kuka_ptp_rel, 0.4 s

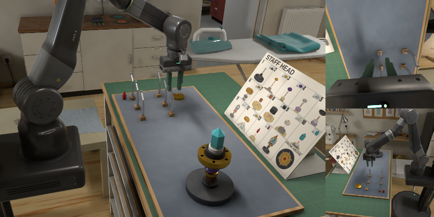R joints -20 33 86 0 60 109, 537 106 1011, 0 -1 -100, -100 -2 0, 30. Torso joints 490. Base. Camera 146 -908 1539, 28 82 -50, 95 -30 4

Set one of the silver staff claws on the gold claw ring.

PTP_REL {A1 -1.46, A2 1.25, A3 -0.39, A4 -0.16, A5 -0.70, A6 2.42}
